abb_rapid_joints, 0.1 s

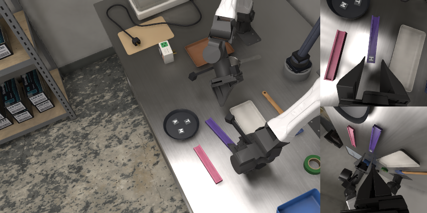R joints 45 8 115 13 61 -78, 351 52 99, 8 77 -63, -68 -42 -60, 0. L joints 0 9 124 43 61 97, 366 180 46, 8 -49 -87, -99 -12 -3, 44. Camera 681 652 1154, -11 -54 -83, -91 39 -13
T_ROB_R: MoveAbsJ [44.7,7.8,115.4,13.4,60.8,-78.0], vmax, fine, tool0;
T_ROB_R: g_MoveTo 0.0;
T_ROB_L: MoveAbsJ [-0.3,8.6,123.6,42.7,60.6,97.4], vmax, fine, tool0;
T_ROB_L: g_MoveTo 44.0;

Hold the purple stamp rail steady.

T_ROB_R: MoveAbsJ [45.8,10.5,112.9,13.5,61.2,-79.5], vmax, fine, tool0;
T_ROB_L: MoveAbsJ [-0.3,9.2,124.2,40.9,60.9,98.5], vmax, fine, tool0;
